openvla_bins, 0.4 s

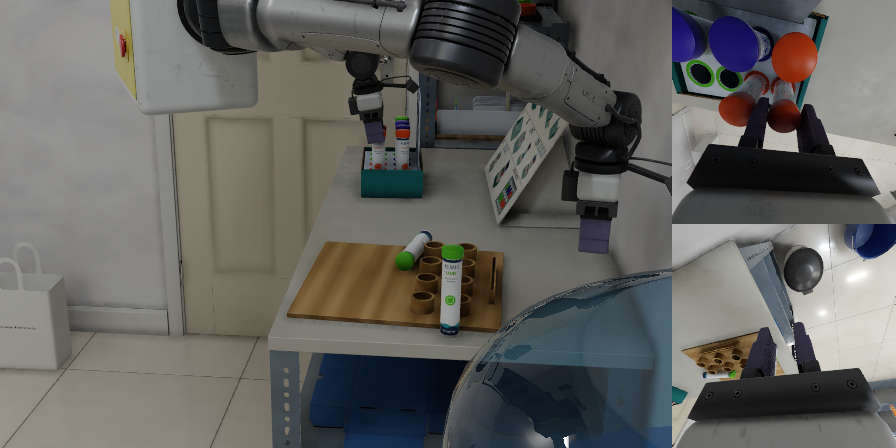R 357 22 1289, 1 94 34, -29 33 -90, 26. L 91 -204 2131, 18 92 35, -5 36 -93, 37. Base. Camera 1528, 0 -94 -34

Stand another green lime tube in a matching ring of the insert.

128 128 128 128 128 128 69 128 116 124 128 128 128 132 128 128 128
